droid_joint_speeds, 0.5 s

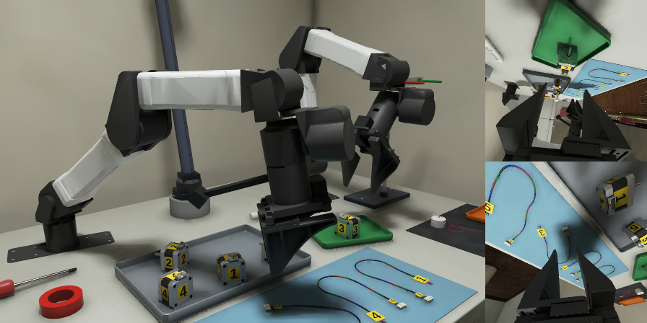R joints 35 53 35 82 86 -32, 459 -37 80, 9 15 -98, -92 39 -2, 35. L joints -13 -9 119 71 49 -93, 300 274 110, 14 -64 -75, 98 19 2, 66. Camera 939 -328 366, -87 44 -23, 45 89 -1

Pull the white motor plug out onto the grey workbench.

[0.00, 0.04, -0.16, 0.13, 0.00, 0.00, 0.54, -0.03, 0.01, -0.09, 0.12, 0.00, -0.06, 0.12]
